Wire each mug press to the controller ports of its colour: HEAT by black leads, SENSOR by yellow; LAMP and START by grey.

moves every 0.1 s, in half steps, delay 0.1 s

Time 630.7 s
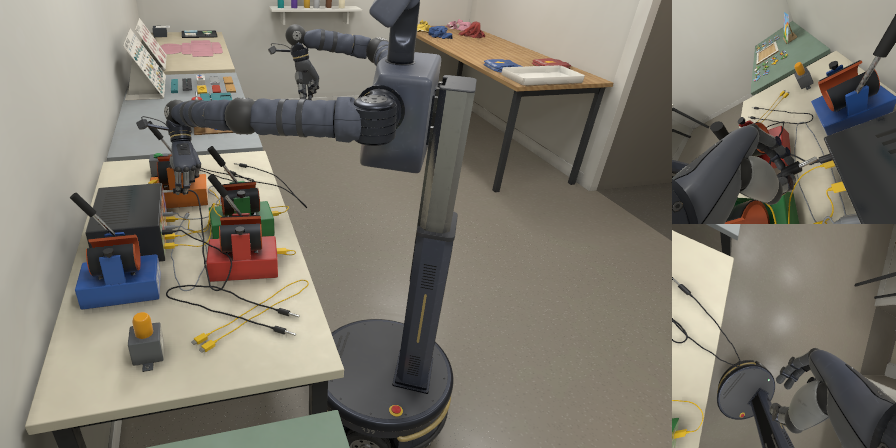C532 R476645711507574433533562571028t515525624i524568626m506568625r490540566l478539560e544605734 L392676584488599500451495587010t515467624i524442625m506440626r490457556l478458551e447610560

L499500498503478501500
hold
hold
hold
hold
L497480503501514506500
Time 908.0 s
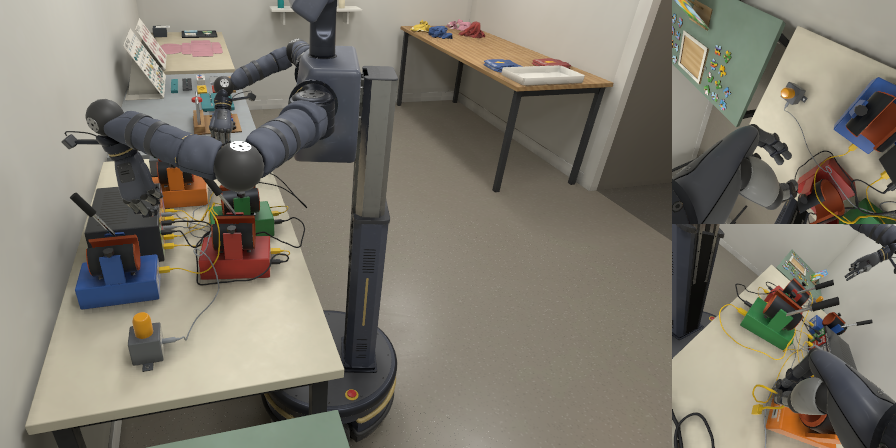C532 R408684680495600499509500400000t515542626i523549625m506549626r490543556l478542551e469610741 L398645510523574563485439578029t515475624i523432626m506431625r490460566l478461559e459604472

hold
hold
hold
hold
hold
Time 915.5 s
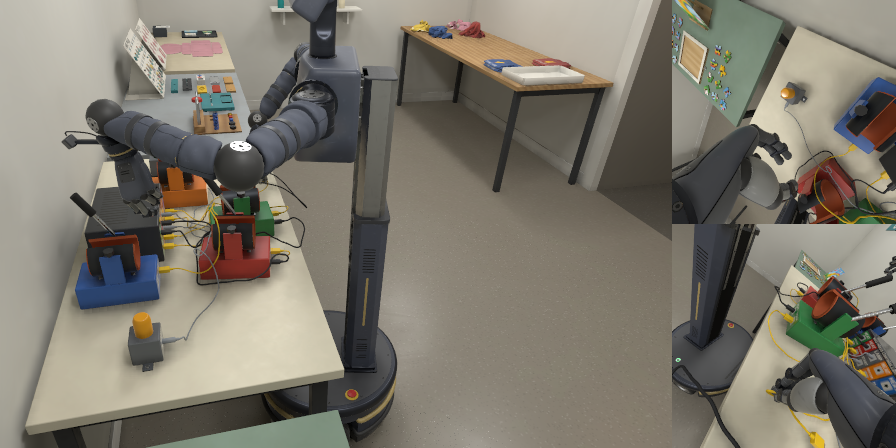C532 R440715679500600500509500400000t516544625i525548625m506549626r490543556l478542551e477614742 L398645510523574563485439578029t515475624i523432626m506431625r490460566l478461559e459604472

R520532500
R516528502t508553462i489474485
R512516502t505540476i494484491m498483487r500499502l501500501
Rt501509494i498502498m500503496r500499503l501498505
Rt500484499i501517501m500518499r500498508l501497506
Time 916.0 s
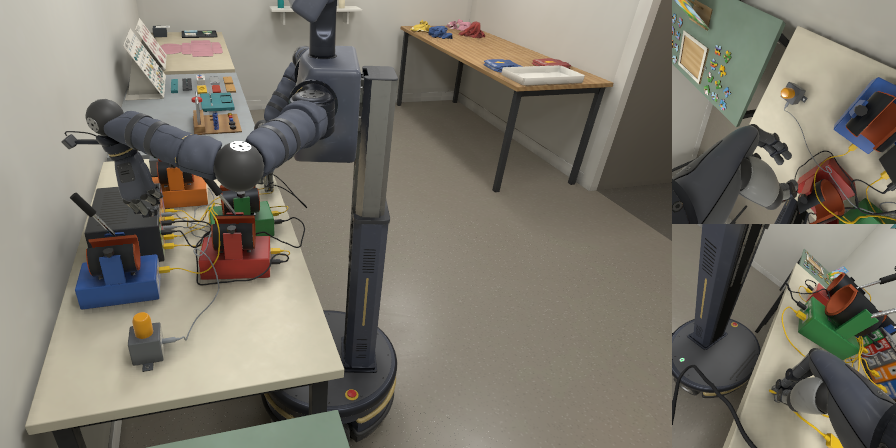C532 R445723679500600500509500400000t515545625i524549625m506549626r490543557l478542551e476616742 L398645510523574563485439578029t515475624i523432626m506431625r490460566l478461559e459604472

Rt500477500i501520501m500520500r500498507l501498506
Rt500474501i501520500m500520502
Rt500489501i499508500m500507501r500499503
Rt500498500m500501500l500500502
Ri499498500m500498500
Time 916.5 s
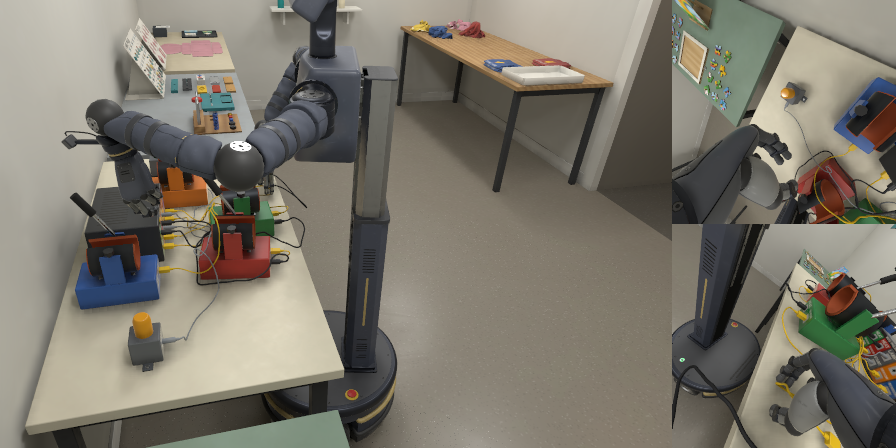C532 R445723679500600500509500400033t515523624i524571625m506571625r490540565l479539558e476616742 L398645510523574563485439578029t515475624i523432626m506431625r490460566l478461559e459604472

R500498500t500502500
Rm500499500
R500496500
R500496500
R500496500
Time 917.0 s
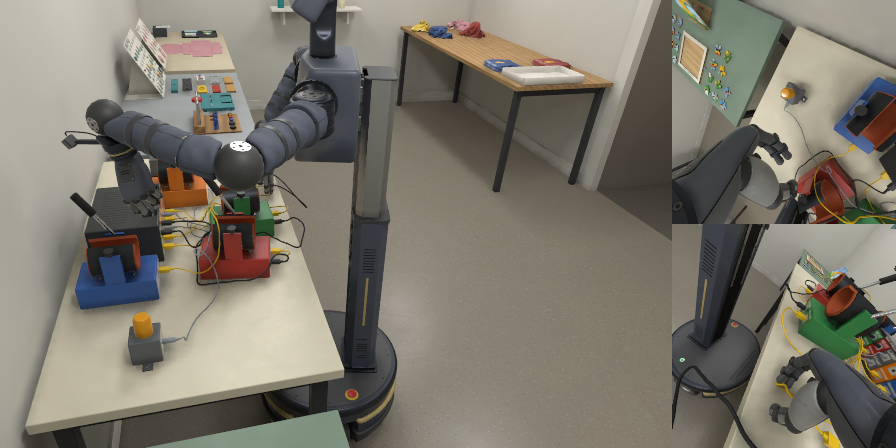C532 R445722679500600500509500400029t515525624i523569625m506569625r490540566l479539560e476616742 L398645510523574563485439578029t515475624i523432626m506431625r490460566l478461559e459604472

R500496500
hold
hold
hold
R500476500500496500500
R497456499500490500500
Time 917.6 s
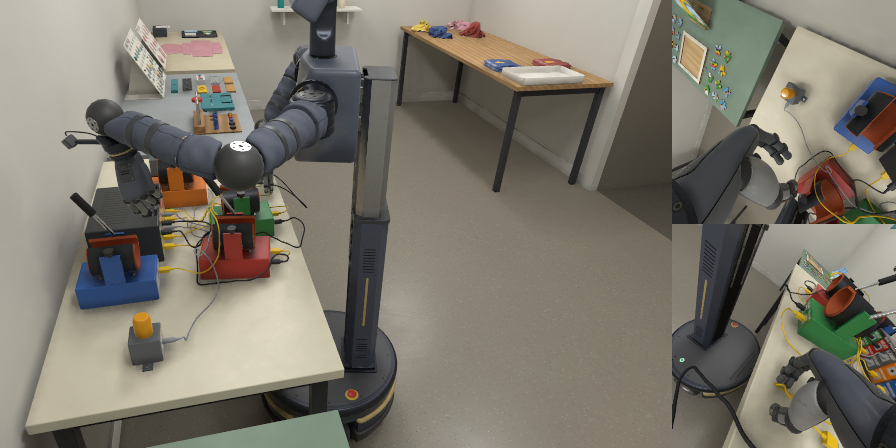C532 R445722679500600500509500400029t515525624i523569625m506569625r490540566l479539560e476616742 L398645510523574563485439578029t515475624i523432626m506431625r490460566l478461559e459604472

R491456500502472499500
R487470499501452497500e472506495
R482482499501440497500e452514490
R480490500501436497500
R483494501501434497500
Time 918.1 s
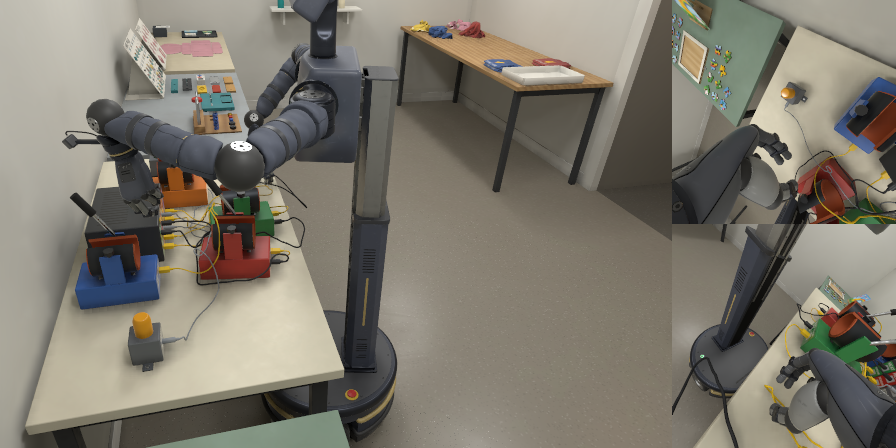C532 R443713679500600501540500408029t515525624i523569625m506569625r490540566l479539560e473614741 L399645510523574563485439578029t515475624i523432626m506431625r490460566l478461559e459604472

R485496500501436497500
R484498498503436497500
R484498498504436498500
R482498499502436499500
R482498499502436499500
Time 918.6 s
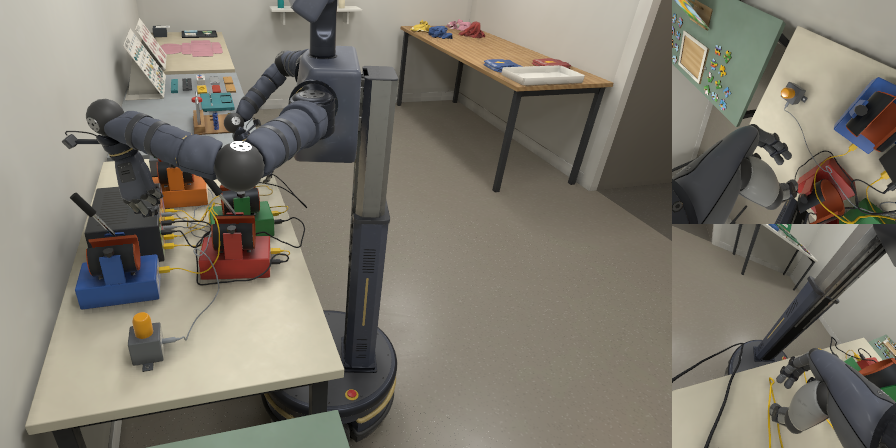C532 R438712679501600503586500448029t515525624i523569625m506569625r490540566l479539560e458621736 L399645510523574563485439578029t515475624i523432626m506431625r490460566l478461559e459604472

R485498500504436498500e445510469
R485498500504436498500e447506468
R484498498503436501500e453508468
R486500497503436501500e459506470
R487498499503436501500
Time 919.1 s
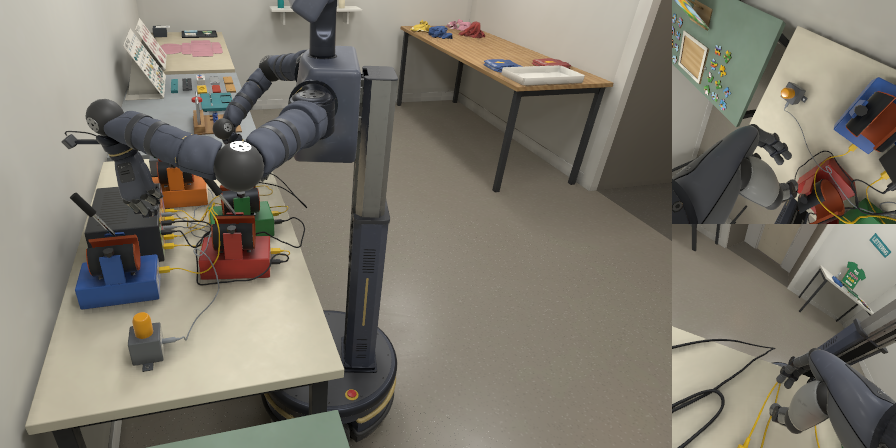C532 R433711679500600505600500506029t515525624i523569625m506569625r490540566l479539560e444623728 L398645510523574563485439578029t515475624i523432626m506431625r490460566l478461559e459604472

R485498500503436501500
R485498500503436501500
R485498500503436501500
R485498500503436501500
R485500500503436501500
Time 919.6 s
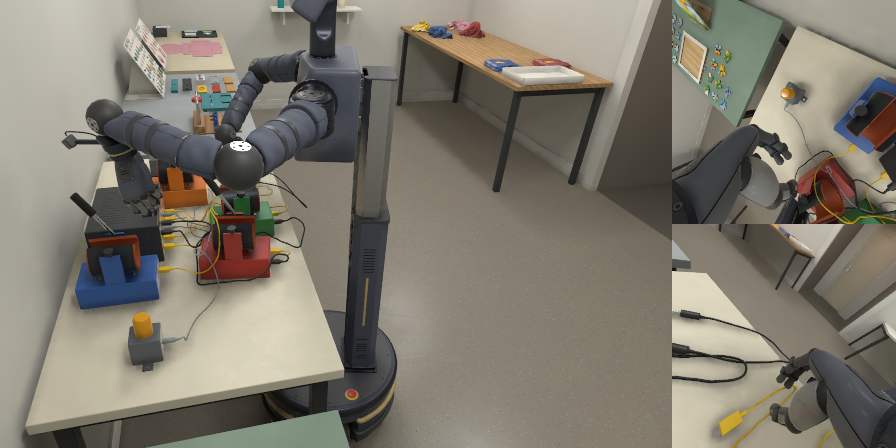C532 R429711679495600505578500562029t515525624i523569625m506569625r490540566l479539560e436624721 L398645510523574563485439578029t515475624i523432626m506431625r490460566l478461559e459604472

R485500500501436502500e480490485
R485498500502438504500
R487498499502440504500
R487498501501446502500
R492498501501460502500
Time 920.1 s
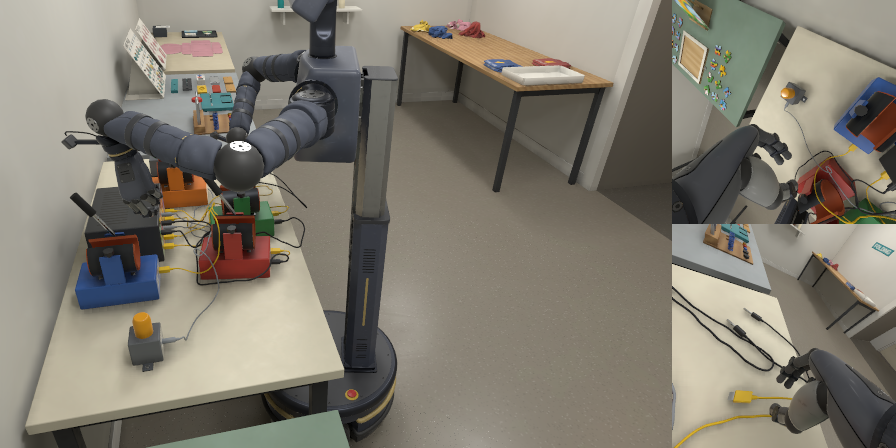C532 R424710679490600502525500597029t515525624i523569625m506569625r490540566l479539560e431622718 L398645510523574563485439578029t515475624i523432626m506431625r490460566l478461559e459604472

R494498501501474502500
R498500501500486500500
R500500500
R500500500
hold
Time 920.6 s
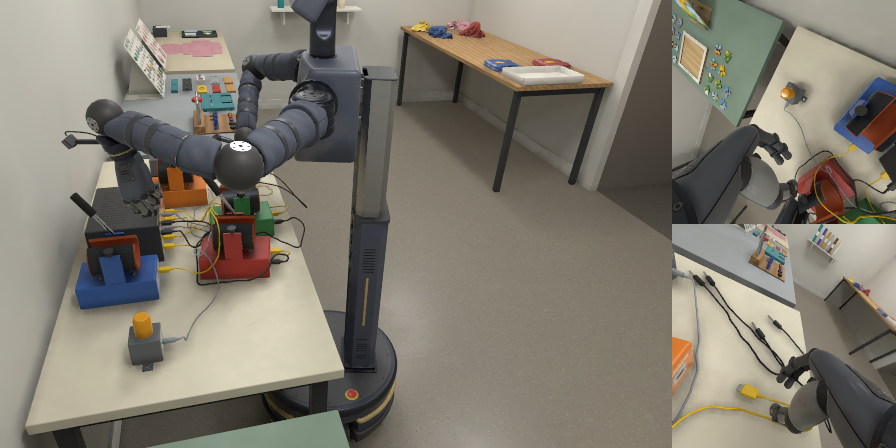C532 R423710679490599501508500600029t515525624i523569625m506569625r490540566l479539560e431621718 L398645510523574563485439578029t515475624i523432626m506431625r490460566l478461559e459604472

hold
hold
R488512503500496500500
R474524505500490500500
R466532506500488500500
R465536504500486500500
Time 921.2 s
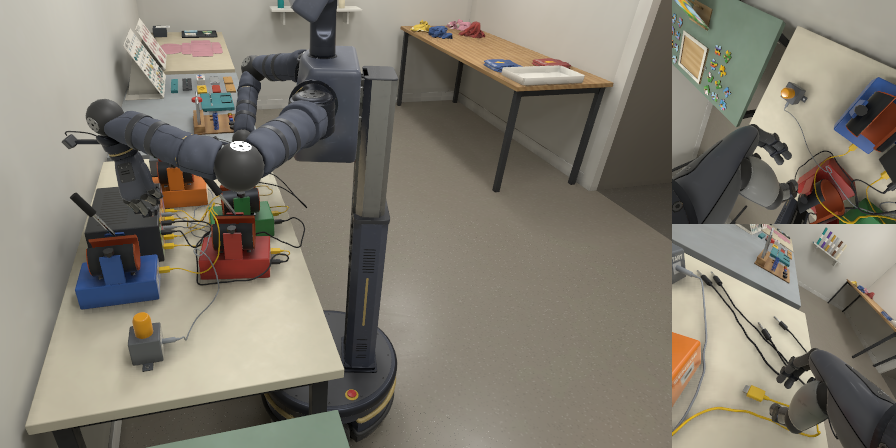C532 R420713680490599500504500600029t515525624i523569625m506569625r490540566l479539560e431621717 L399645510523574563485439578029t515475624i523432626m506431625r490460566l478461559e459604472

R476536504500488500500
R486532504501492502500
R494528501
R498524501
R500518500
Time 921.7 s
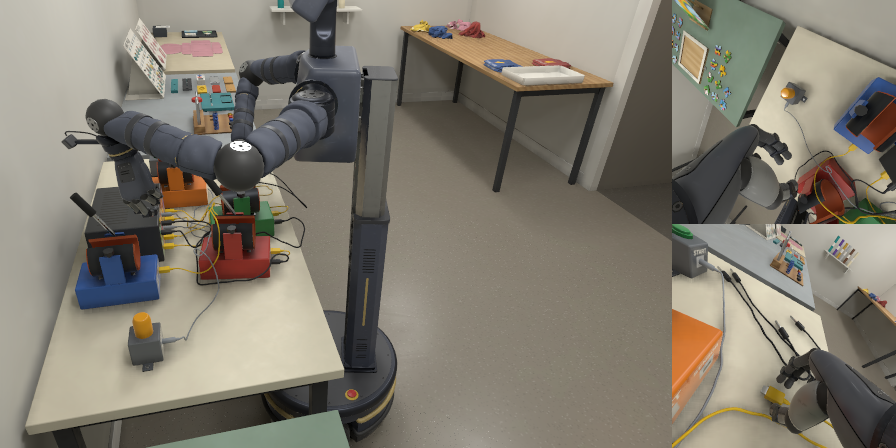C532 R415723680489599500496500600029t515525624i523569625m506569625r490540566l479539560e429625714 L398645510523574563485439578029t515475624i523432626m506431625r490460566l478461559e459604472

R500514500t500504500i500496500m500496500
R500510500i500495500m500495500
Rt500504500i500495500
R501506497t500504500i500495500m500496501
Rt500504500i500495500m500496501
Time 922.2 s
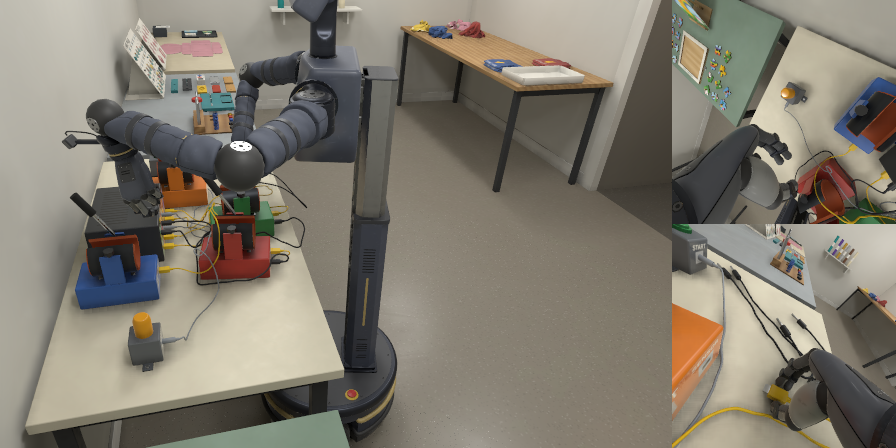C532 R415724681489599500496499600021t515529624i523564625m506565625r490540566l479539560e429626713 L399645510523574563485439578029t515475624i523432626m506431625r490460566l478461559e459604472

Rt500504500i500495500
Rt500505500i500495500m500496501
Rt499500500i500500499m500496501
Ri500501499m500498500
Rt501513496i499493498m500496498r500500499l500500499
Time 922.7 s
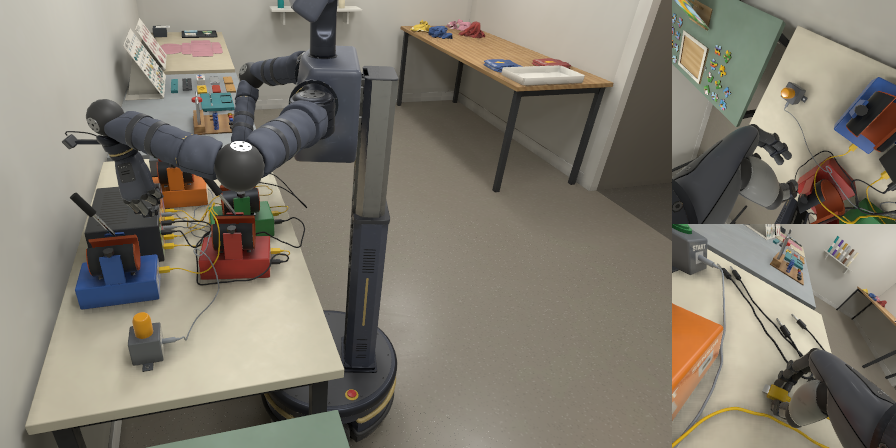C532 R415724681489599501496499600016t515530625i524561625m506561625r490540566l479539560e429626713 L399645510523574563485439578029t515475624i523432626m506431625r490460566l478461559e459604472

Rt503526491i498487496m499491496r500500497l500500497
Rt504533486i497483494m499487494l501500497
Rr500500497
R501504502r500500497l501501498
R501500502l501500498
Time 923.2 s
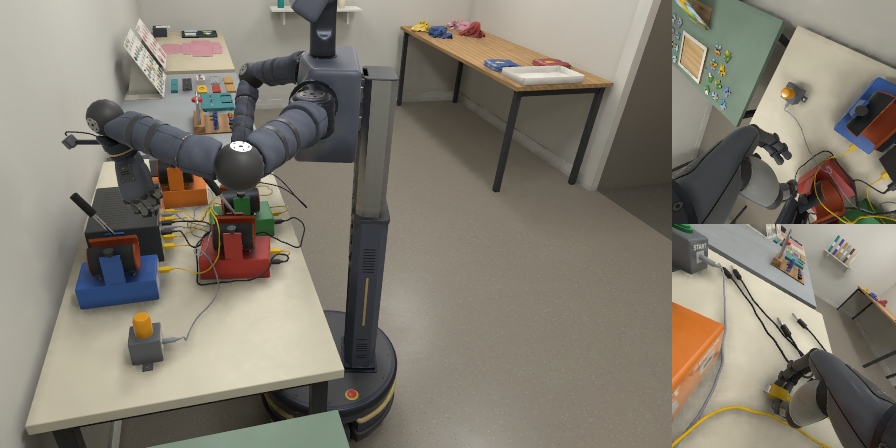C532 R415725680489599500496499600012t515533624i523560625m506560624r490540563l479539557e429627713 L399645510523574563485439578029t515475624i523432626m506431625r490460566l478461559e459604472

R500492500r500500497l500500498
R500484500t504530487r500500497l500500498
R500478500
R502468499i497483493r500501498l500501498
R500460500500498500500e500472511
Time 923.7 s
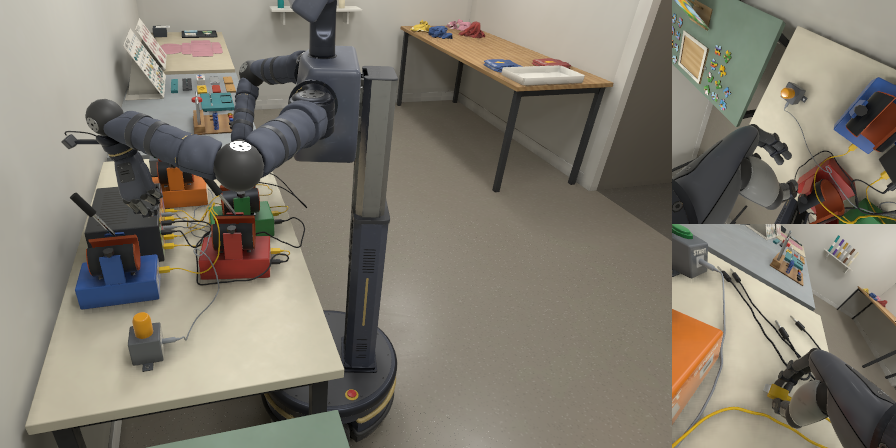C532 R415721680489599500496500600012t515533624i523560625m506560624r491540559l479540554e429625715 L398645510523574563485439578029t515475624i523432626m506431625r490460566l478461559e459604472

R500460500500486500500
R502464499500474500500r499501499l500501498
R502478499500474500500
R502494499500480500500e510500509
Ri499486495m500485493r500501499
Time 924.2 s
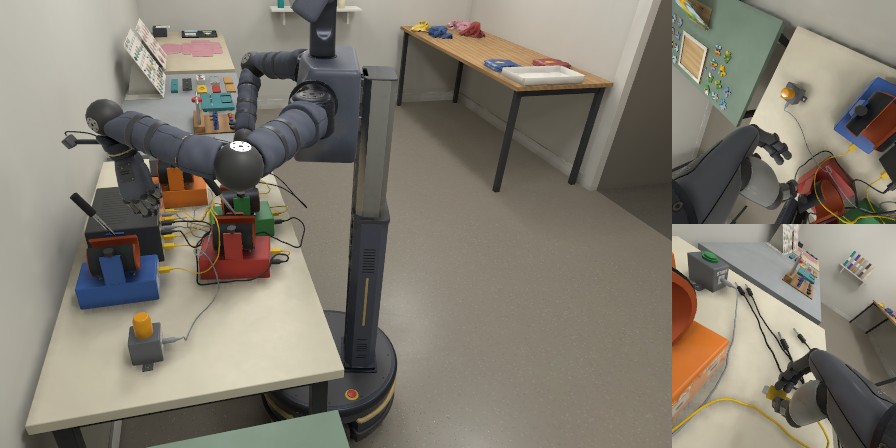C532 R415712680489599498480500598009t516535624i522557625m506562625r490541557l478541551e431618718 L398645510523574563485439578029t515475624i523432626m506431625r490460566l478461559e459604472

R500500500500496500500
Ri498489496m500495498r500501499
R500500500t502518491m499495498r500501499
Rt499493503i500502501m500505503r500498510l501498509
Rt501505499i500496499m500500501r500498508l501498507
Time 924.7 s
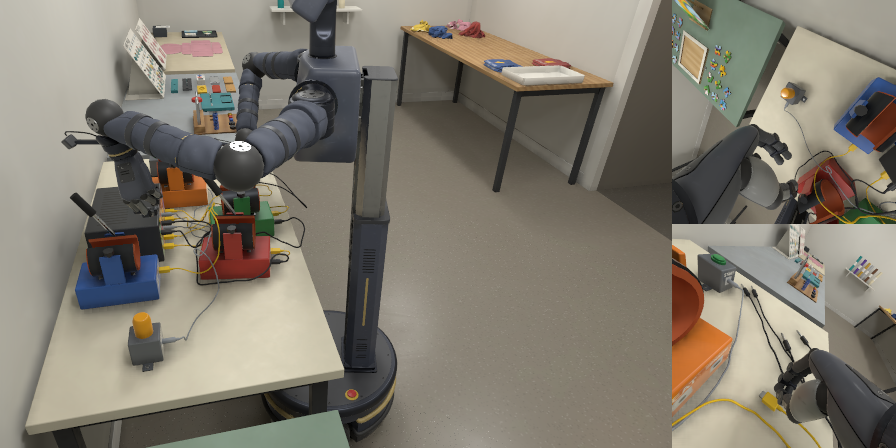C532 R415713680489599498477500597000t516546620i522553624m506551621r490542556l478541551e432619719 L398645510523574563485439578029t515475624i523432626m506431625r490460566l478461559e459604472

Rt500493503i501502501m501505503r500499508l500498507
Rt500498501i500501500m500503501r500500502l500500502
Rt499493502i501505501m500506502r500500502
Rt499487501i501510500m500510501l500500501
Rt500484501i501513500m500512501
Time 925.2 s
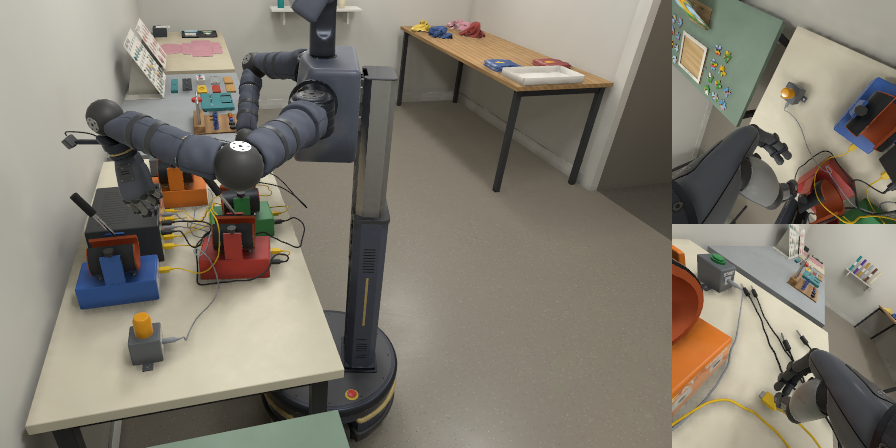C532 R415713680489599498477500597003t515540623i523557625m506558625r490540566l479539559e432619719 L398645510523574563485439578029t515475624i523432626m506431625r490460566l478461559e459604472

Ri500510500
hold
hold
hold
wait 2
R500502500501502497500
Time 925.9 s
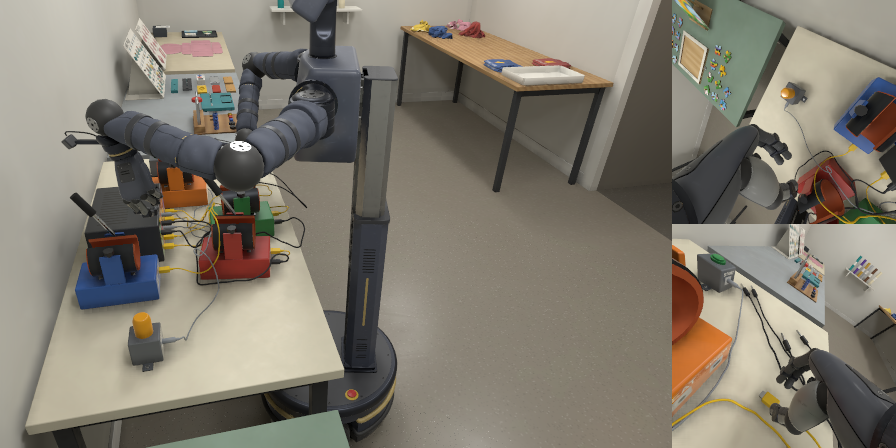C532 R415713680489599498477500597028t515525624i524569625m506569625r490540566l478539560e432619719 L398645510523574563485439578029t515475624i523432626m506431625r490460566l478461559e459604472

R501508502502512490500
R501516502503520481500
R502520499502524475500
R502522499501526473500
R501522502502526475500
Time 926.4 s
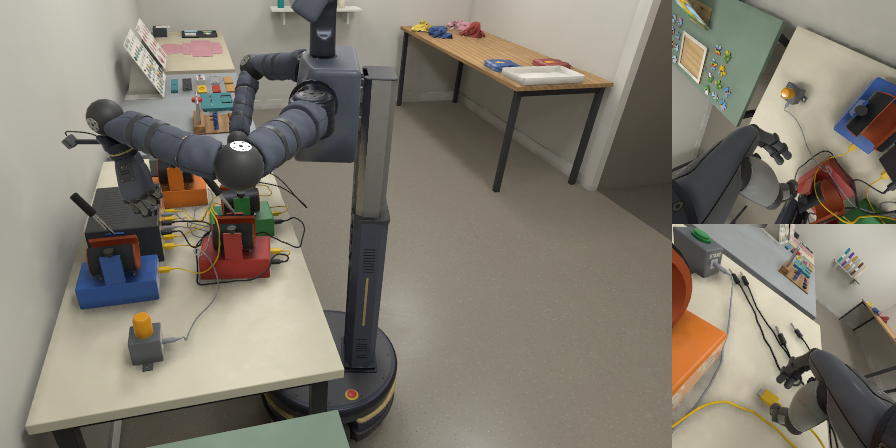C532 R416716680501600500489500599028t515525624i524569625m506569625r490540566l478539560e429620716 L398645510523574563485439578029t515475624i523432626m506431625r490460566l478461559e459604472

R498522501501522478500
R498522501499514487500
R500522500
R501520502
R501516502
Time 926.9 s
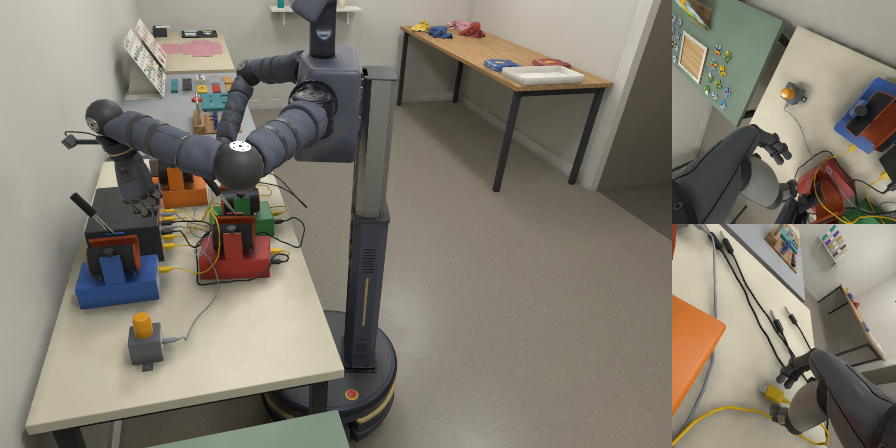C532 R416722680516599499506500600029t515525624i524569625m506569625r490540566l478539560e427624712 L398645510523574563485439578029t515475624i523432626m506431625r490460566l478461559e459604472

R500508500
hold
R500500500
Rt500504500i500496500m500495500
hold
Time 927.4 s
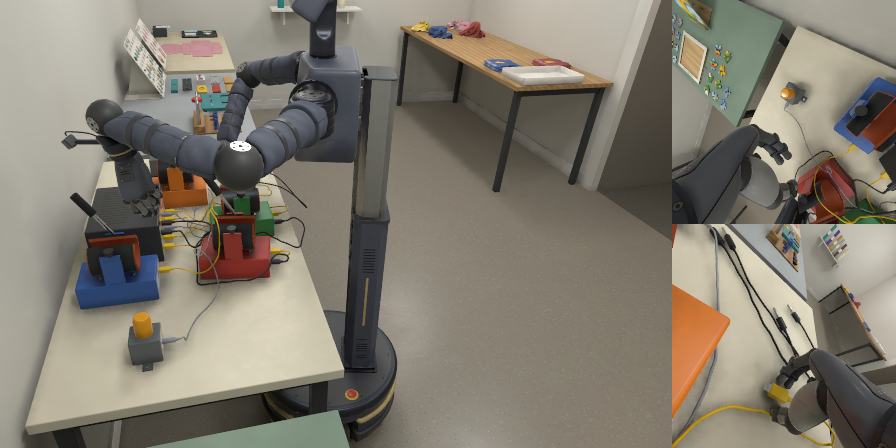C532 R416724680516599499505500600028t515525624i524569625m506569625r490540566l478539560e427625712 L398645510523574563485439578029t515475624i523432626m506431625r490460566l478461559e459604472

Ri500496500m500495500
Rt499503500i500496500m500495500
Ri500496500m500495500
Rt500503500i500495500m500495500
Rt500498500i500495500m500499500
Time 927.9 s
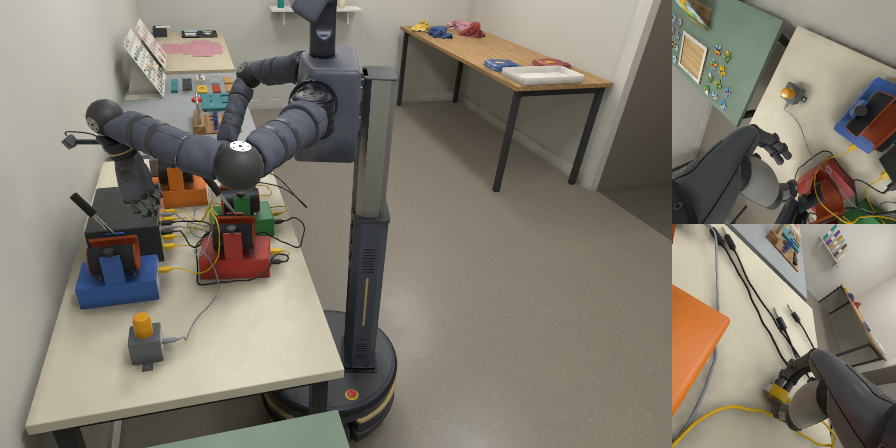C532 R416724680516599499505500600017t515530624i524562625m506561626r490540566l478539560e427625712 L398645510523574563485439578029t515475624i523432626m506431625r490460566l478461559e459604472

Ri500495500
Rt501509498i499497499m500495498r500500499l500500499
Rt502522493i498494497m500490495r500500497l501500498
Rt504532488i498489495m499486493l501500497
Ri498487494m499486493r500500497
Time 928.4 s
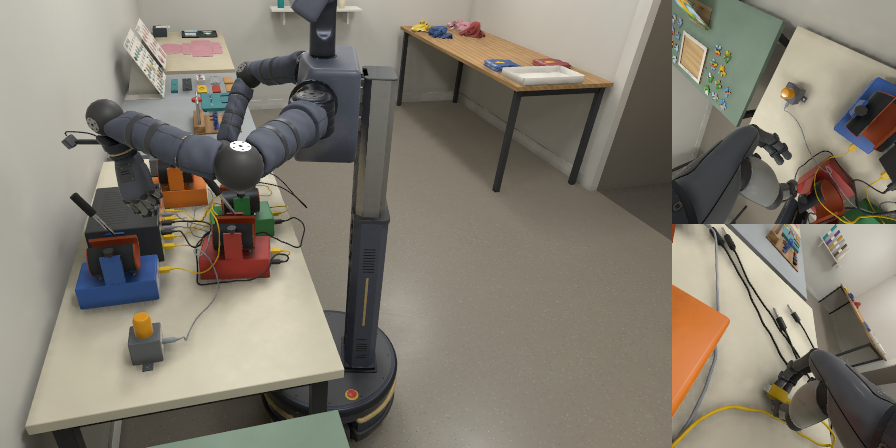C532 R416724680516599499505500600013t515531624i523559625m507559625r490540564l479539558e427625712 L398645510523574563485439578029t515475624i523432626m506431625r490460566l478461559e459604472

Ri498486494m499485493r500500497l501500497
Rt503528488r500500497
Rr500500497l501501498
Rr500500497l500500498
hold
Rr500501497l500500498
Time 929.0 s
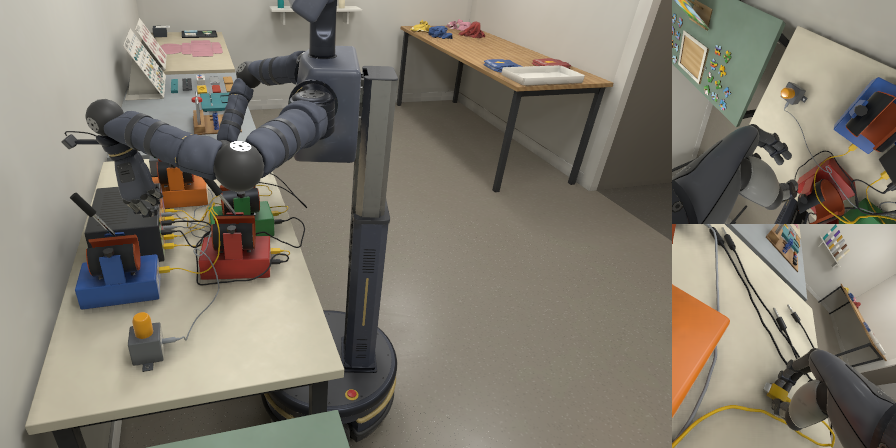C532 R416724680516599499505500600012t516532624i524559625m508559625r490540559l479539554e427625712 L398645510523574563485439578029t515475624i523432626m506431625r490460566l478461559e459604472

hold
hold
R500494500i497487495r499501499l500501499
R500488500
R500484500
R500480500i498486495r500501499l500501499
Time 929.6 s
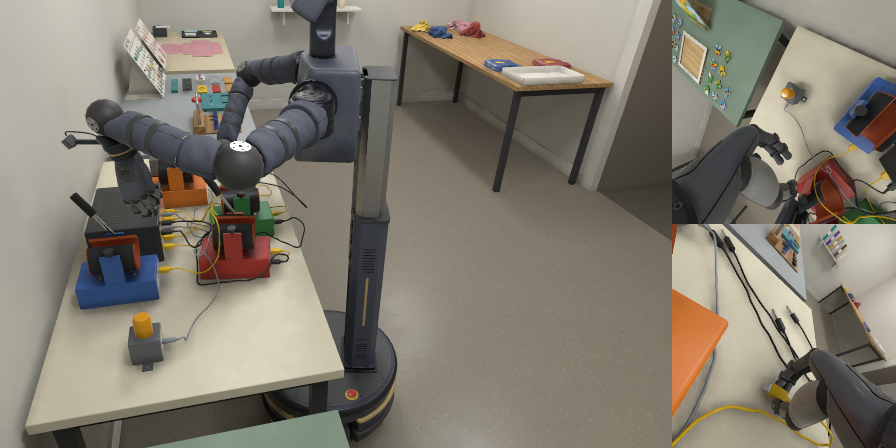C532 R416722680516599499505500600012t516532624i523560625m508559625r490541557l479540552e427624712 L398645510523574563485439578029t515475624i523432626m506431625r490460566l478461559e459604472

R500470500
R502460499501498502500
R499460498501486513500
R499468498500474524500
R500484500499470529500
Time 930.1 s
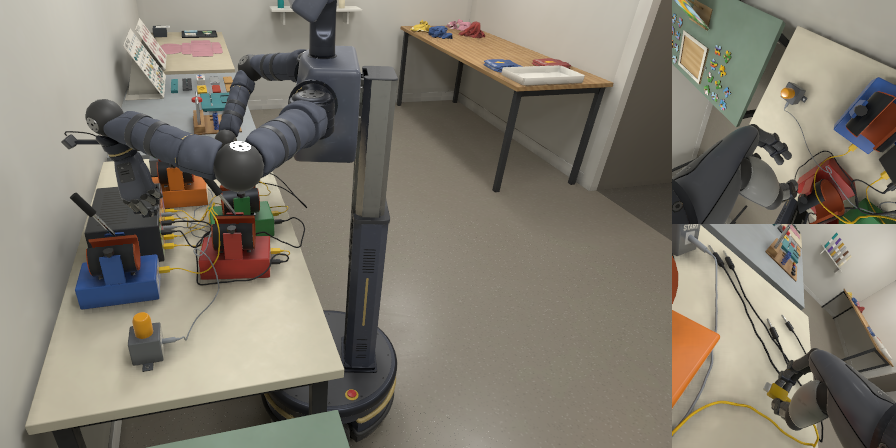C532 R416713680510600500498500600012t516532624i523560625m508559625r490542556l478541551e428620715 L398645510523574563485439578029t515475624i523432626m506431625r490460566l478461559e459604472

R501496502497470528500
R500502500496476521500
R499502498497484514500
R499502498499492507500
R500502500499498503500t502528489m498484492r500501500l500501500
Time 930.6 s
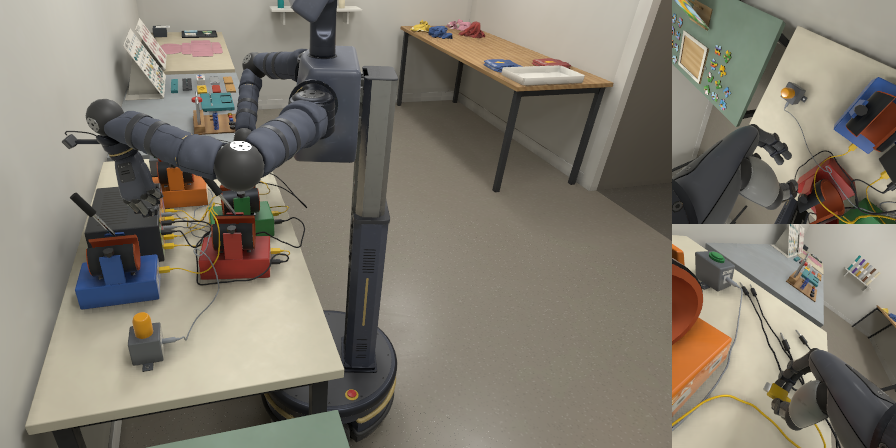C532 R415712680490600498477500597012t516532624i523560625m508559625r490542556l478541551e432619719 L398645510523574563485439578029t515475624i523432626m506431625r490460566l478461559e459604472

hold
hold
hold
hold
hold
R486498497
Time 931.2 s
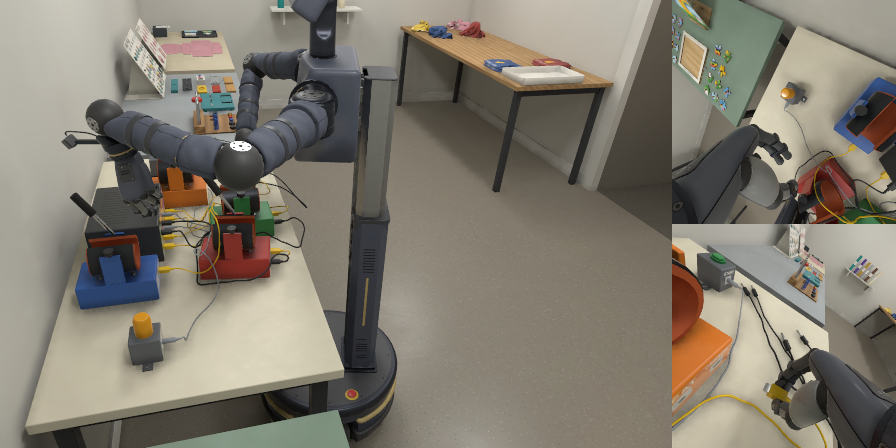C532 R415713680490599498477500597012t516532624i523559625m509559625r490543556l478542551e432619719 L398645510523574563485439578029t515475624i523432626m506431625r490460566l478461559e459604472

R469496494
R454504489499502498500e479492481
R448514490i498488495m496484491
R447522488502502499500
R451526488502502499500
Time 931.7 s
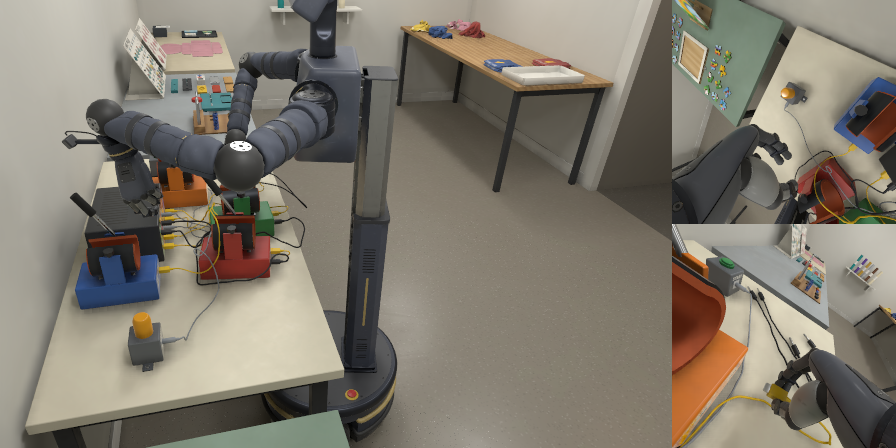C532 R406714678491600497478500598012t515532624i523559625m507559625r490543556l478542551e428618716 L398645510523574563485439578029t515475624i523432626m506431625r490460566l478461559e459604472

R459518492i499487495m501486494
R467508495
R481504495
hold
Rt502528488m500485492
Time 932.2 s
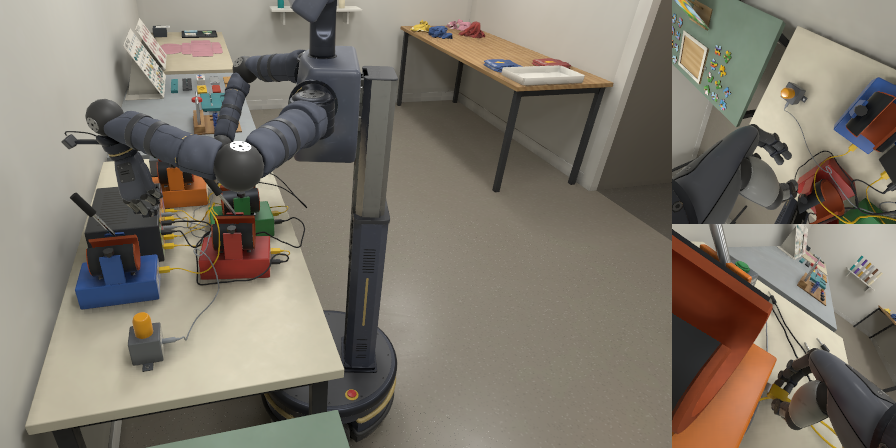C532 R396718676491600498479500598012t515532624i524559625m506559625r490543556l478542551e424620710 L398645510523574563485439578029t515475624i523432626m506431625r490460566l478461559e459604472

hold
hold
R498500501
R496500500
R492498497
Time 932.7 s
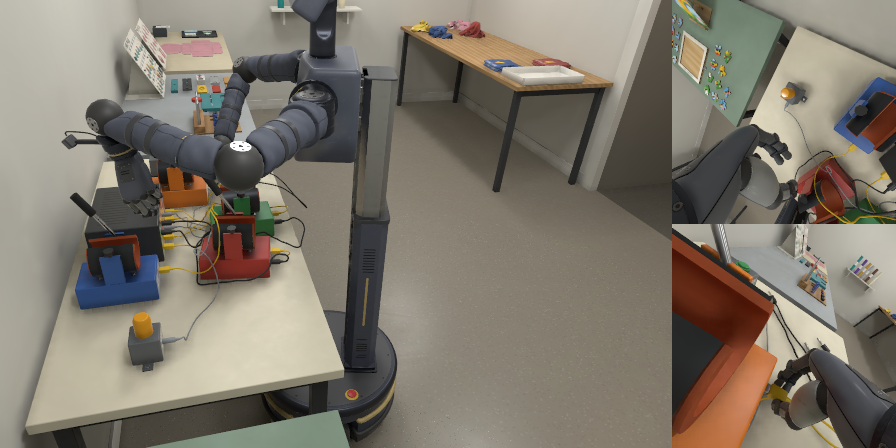C532 R396718676491600498479500598012t515532624i525559625m508559625r490543556l478542551e424621710 L398645510523574563485439578029t515475624i523432626m506431625r490460566l478461559e459604472

R490498498
R489500496
R489500494m497484491
R486500493
R483500492
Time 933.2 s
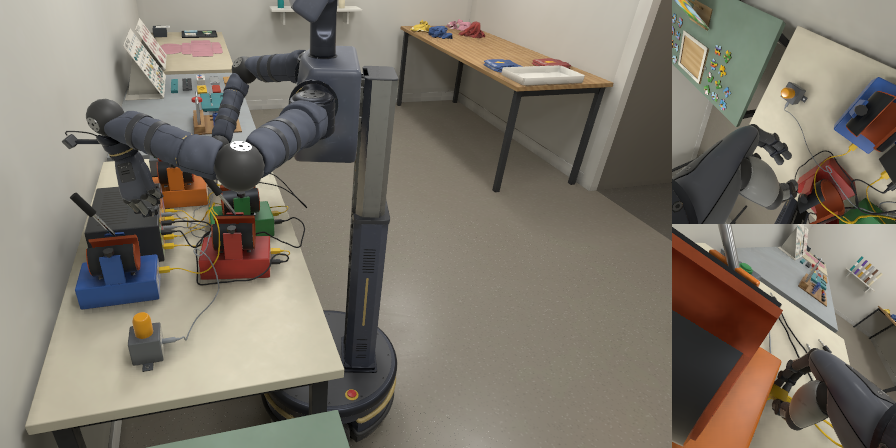C532 R394718675491600498479500598012t514532624i525559625m507559625r490543556l478542551e424621709 L399645510523574563485439578029t515475624i523432626m506431625r490460566l478461559e459604472

R481500491t506529488m501485492
R480500489
R477498488
R477498488
R482500488
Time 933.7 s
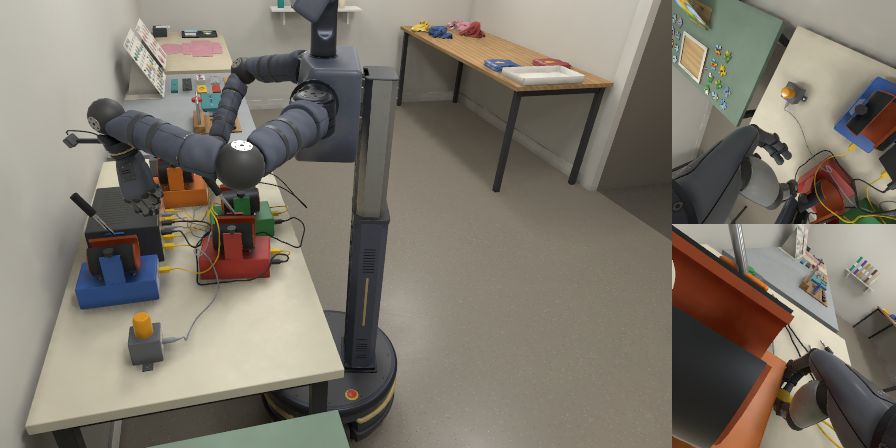C532 R392718675492600499479499598012t512532623i524559625m506559625r490543556l478542551e422621707 L399645511523574563485439578029t515475624i523432626m506431625r490460566l478461559e459604472

R484500489
R491498493t506528488i497486494
R497500497
R498500496 L497502497
R498500496498500501500
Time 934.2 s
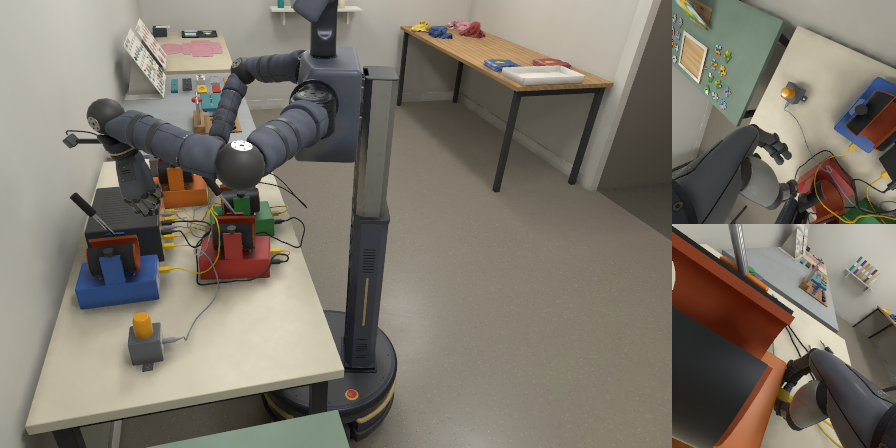C532 R392718675491600499479499598012t512532623i524559625m506559625r490543556l478542551e423621708 L399645510523574563485439578029t515475624i523432626m506431625r490460566l478461559e459604472

L500500500
hold
Rt504521492i498489496m500488495
R497500499t501507498i499496499m500496498
R501500502t500499500i500501500m500501500
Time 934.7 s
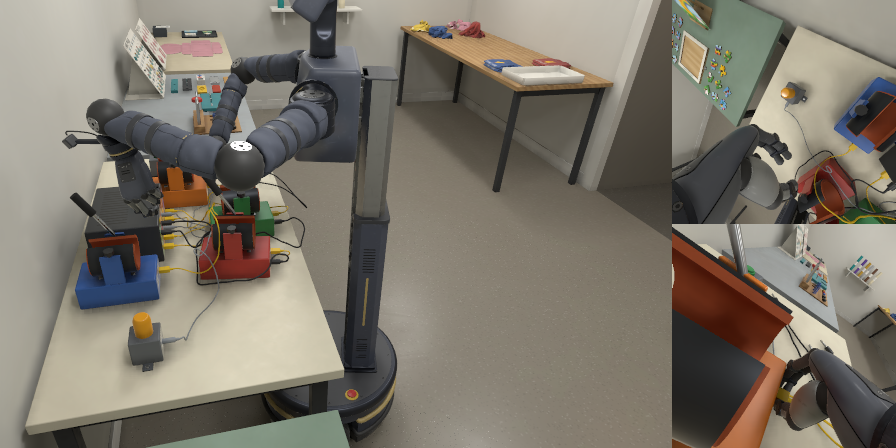C532 R392718675491600498479500598013t512532623i524560625m507560625r490543556l478542551e423621708 L399645510523574563485439578029t515475624i523432626m506431625r490460566l478461559e459604472

R502500504t500498500i500502500m499502500
R503500503t500498500i500503500m500503500
Rt500497500i500504500m500504500
R503498501t501495500i500506500m500507500r500498503l501498502
Rt502495500i500505500r500498506l500499503
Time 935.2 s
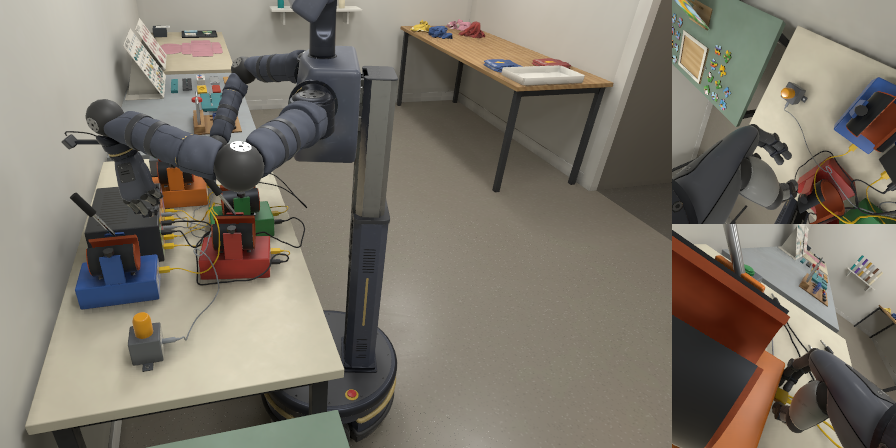C532 R392718675491600498479500598023t513527624i524565625m506565625r490542557l478542551e423621709 L399645510523574563485439578029t515475624i523432626m506431625r490460566l478461559e459604472

R500498500t502498500r500499505l500499504
Rr500499503l500499503
Rt501501501r500500502l501497504
R500496500t501500501i500501500r500499505l501499505
R501482502t501507499i500497500m500496499r500500503l501500503
